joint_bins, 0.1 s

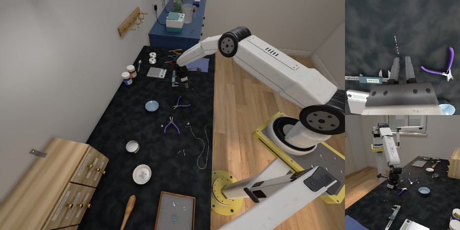R joints -5 76 57 -18 58 -46, 666 -6 817, -14 -27 -95, -88 48 -1, 12. Camera 169 440 1435, 47 -31 -83, -56 -83 0

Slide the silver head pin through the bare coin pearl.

129 131 124 129 130 126 46
